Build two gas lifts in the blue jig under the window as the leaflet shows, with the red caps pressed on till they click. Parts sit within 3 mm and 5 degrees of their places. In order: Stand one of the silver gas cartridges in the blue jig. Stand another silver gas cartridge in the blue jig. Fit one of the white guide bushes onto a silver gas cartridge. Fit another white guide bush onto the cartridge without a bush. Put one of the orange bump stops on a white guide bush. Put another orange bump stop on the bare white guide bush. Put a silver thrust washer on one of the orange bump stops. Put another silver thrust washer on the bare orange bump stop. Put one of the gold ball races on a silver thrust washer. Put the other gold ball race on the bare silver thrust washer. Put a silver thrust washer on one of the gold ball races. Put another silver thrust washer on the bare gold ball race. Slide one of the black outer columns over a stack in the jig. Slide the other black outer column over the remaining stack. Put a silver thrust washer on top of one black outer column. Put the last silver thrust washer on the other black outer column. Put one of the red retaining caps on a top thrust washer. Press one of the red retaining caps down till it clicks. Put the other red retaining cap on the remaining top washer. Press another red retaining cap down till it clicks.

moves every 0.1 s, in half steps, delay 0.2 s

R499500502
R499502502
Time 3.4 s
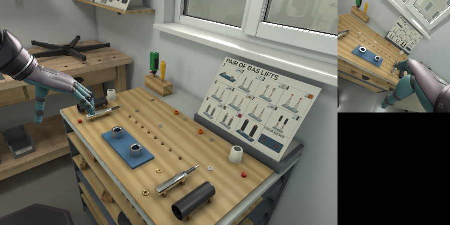C531 R440576373500600500583500556096t515488623i521606624m504606625r487607622l472604602e364461379

R499512502e500512500
R499526502e500528500
R499542502e500544500
R497556501e502554497
R498564499e504558493
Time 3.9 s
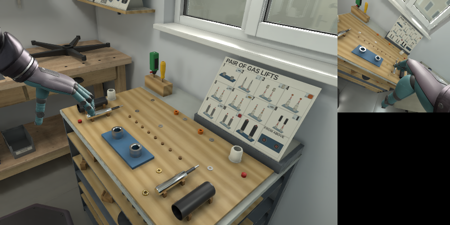C531 R440578373500600500583500556096t515488623i521606624m504606625r487607622l472604602e364464378

R498564499e503558495
R500560500e502558497
R499556502e500556500
R499556502e500556500
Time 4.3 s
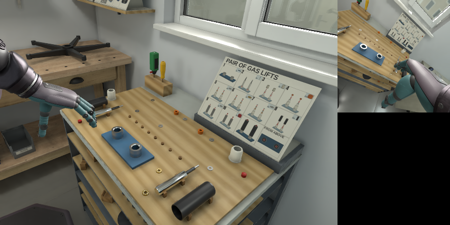C531 R440587373500600500583500556096t515488623i521606624m504606625r487607622l472604602e365471378

R499556502e500556500
R499556502e500556500
R499554502e498556499
R497554501e497556501
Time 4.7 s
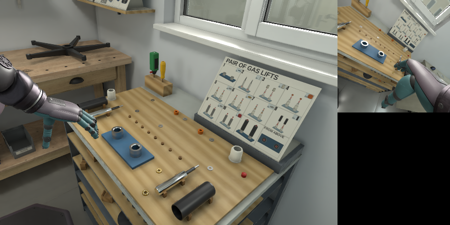C531 R440596373500600500583500556096t515488623i521606624m504606625r487607622l472604602e365480378

R497556501e500558500
R497554501e499556502
R500554500e499556502
R500550500e497554505
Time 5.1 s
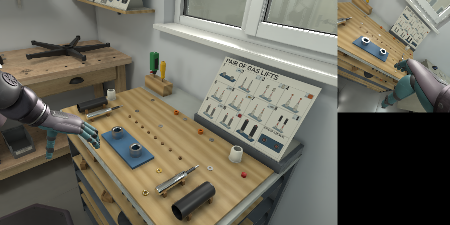C531 R440605373500600500583500556096t515488623i521606624m504606625r487607622l472604602e365489377

R500542500e496550510
R499528502e496536510
hold
hold
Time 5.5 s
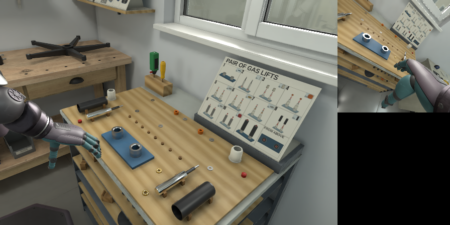C531 R440613373500600500583500556096t515488623i521606624m504606625r487607622l472604602e365497378

hold
hold
B501497501
B502488503
B504474507
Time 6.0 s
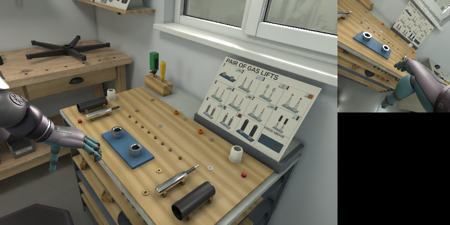C531 R440615373500600500583500556096t515488623i521606624m504606625r487607622l472604602e364500379

B506460511
B509449513
B510442515
B511438516
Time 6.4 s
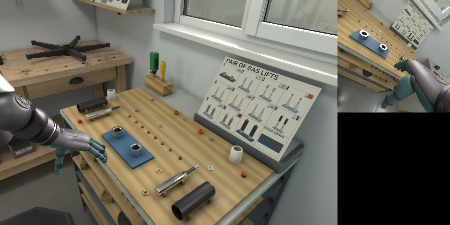C531 R447615368500600500582500558096t515488623i521606624m504606625r487607622l472604602e371500372

B511437517
B511440516
B510447515
B508456512
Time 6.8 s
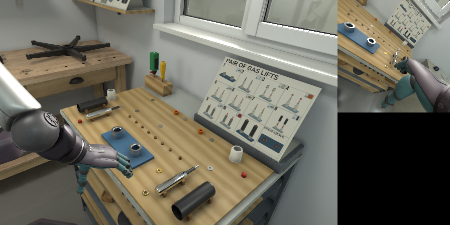C531 R470615353500600500578500562096t515488623i521606624m504606625r487607622l472604602e396500352

B505467509
B503480505
hold
hold
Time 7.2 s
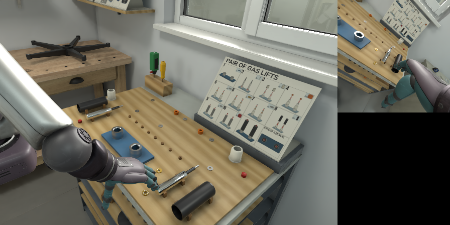C531 R483615346500600500576500564096t515488623i521606624m504606625r487607622l472604602e406500345

hold
hold
hold
hold
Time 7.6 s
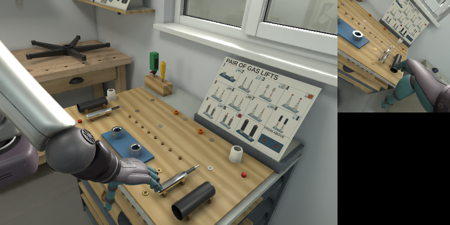C531 R484615346500600500576500565096t515488623i521606624m504606625r487607622l472604602e408500344

hold
R510500514500510500500t500503501i500497501m500496500r500497500l500498501
R523500524499522497500t500512501i500488501m500488500r500488500l500491505
R537496535499536497500m500488500r500488500l500492504
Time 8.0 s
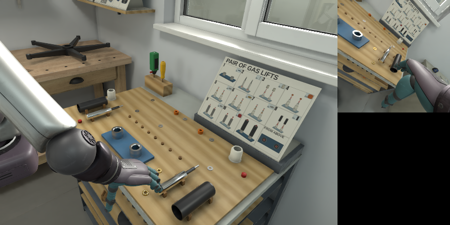C531 R484615345500600500576500565096t515488623i521606624m504606625r487607622l472604602e408500343

R545492541499544494500t500512500i500489500m500488500r500489500l501493503
R549488543499550494500t500511500i500489500m500488500r500488500l501489503
R551486542499552494500t500513500i500488500m500488500r500488500l500487502
R551486542499552494500t500513500i500489500m500488500r500488500l499489500
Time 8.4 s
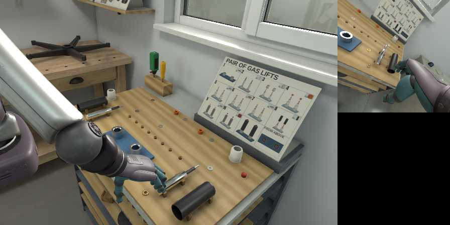C531 R490615350501600500587499549074t515502624i521591626m504591625r488592622l473592608e409499347

R550490544499552494500t500501500i500501500m500499500r500494500l499497499
R545498548500552493500t500508499i500497499m500498499r500495500l500498499
R541506552500552493500t500502500i500495500m500495500r500496500l500498500
R532518554499552494500t500504500i500495500m500495500
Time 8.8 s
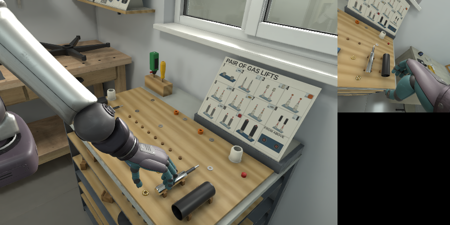C531 R498613356503600499596497526051t515514624i521581626m504580625r488580622l472580609e411498353

R524526555499552494500t500500501i500499500m500499500
R518534557499552494500t501513498i500494499m500498499
R515536555499552494500t500501500i500499500m500499500
R513538554499552494500t500508499i500495500m500496500
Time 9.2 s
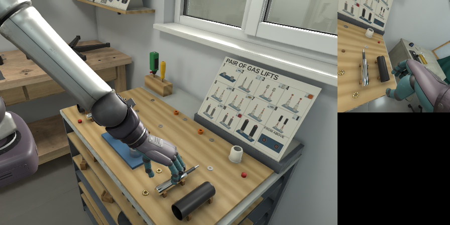C531 R504616366506600497600494494045t515517625i521577625m504577625r488576622l472578609e418498364

R515538555499552494500t499495501i500502501m500500501
R515538555499552494500i500501500e564532533
R517536556499550494500m500501500
R517536556499550494500
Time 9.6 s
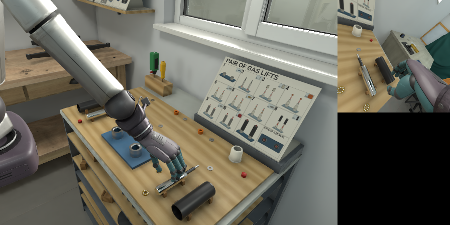C531 R507622374508600495594491466037t515522624i521574626m504575625r488576622l472578609e428502371

R521536556500550496500
R522538554500552496500
R521538549499550497500
R516538538499542497500
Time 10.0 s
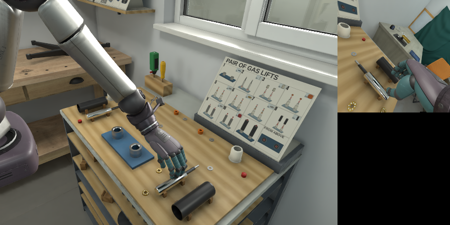C531 R510628383509599493580488442041t514519625i521575625m504575625r488576622l472578609e438509377

R512536526499530497500
R506526513499518497500
hold
R500504500
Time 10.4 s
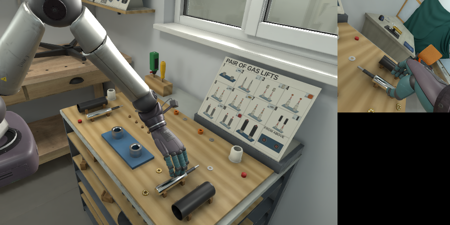C531 R513633388508599490566487426041t514519625i521575625m504575625r488576622l472578609e445515381

hold
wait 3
R497498498
hold
hold
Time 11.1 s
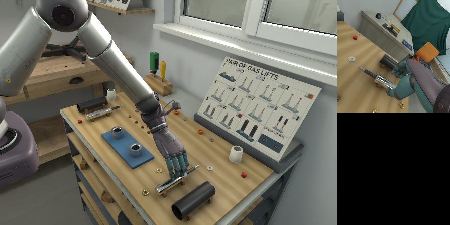C531 R514635389509599490563487424041t514519625i521575625m504575625r488576622l472578609e446517383

R498498499
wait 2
Re497500508
Re492496523
Re487494539
Re483492549
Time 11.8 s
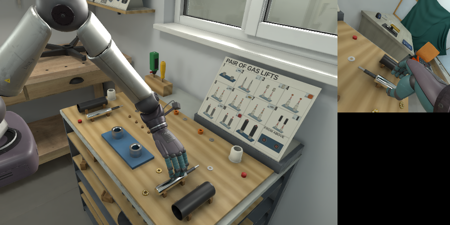C531 R513635389509599490563487424041t514519625i521575625m504575625r488576622l472578609e446516384

hold
hold
R498498499e496500514
hold
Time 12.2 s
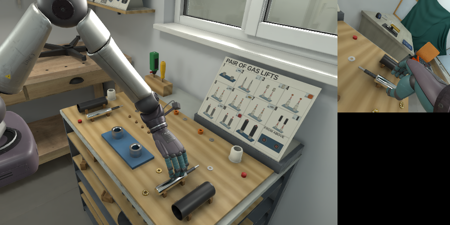C531 R513635389509599490564487424041t514519625i521575625m504575625r488576622l472578609e444515390

hold
hold
hold
R499516497
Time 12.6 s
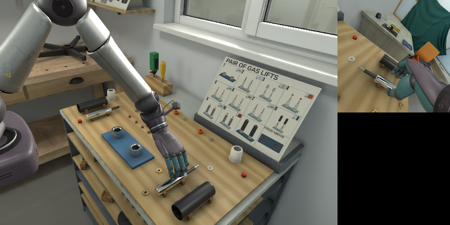C531 R513635389509599490563487424041t514519625i521575625m504575625r488576622l472578609e443515391

R502534494
R503550492
R505556492
R503552492
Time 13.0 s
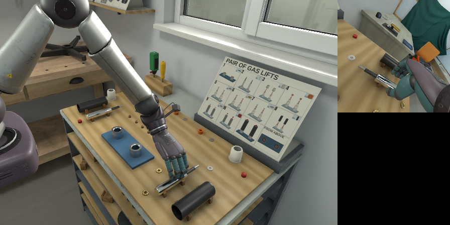C531 R514638389509599490563487424041t514519625i521575625m504575625r488576622l472578609e445516391

R502540494
R500524496500500500500
hold
hold
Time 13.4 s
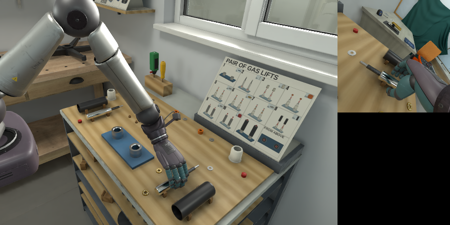C531 R514646388509599490563487424041t514519625i521575625m504575625r488576622l472578609e449522393

Rt501506500i500495500m500495500r500495500l500496500
hold
Rt500506500i500495500m500495500r500495500l500496500
Rt500505500i500495500m500495500r500495500l500495500
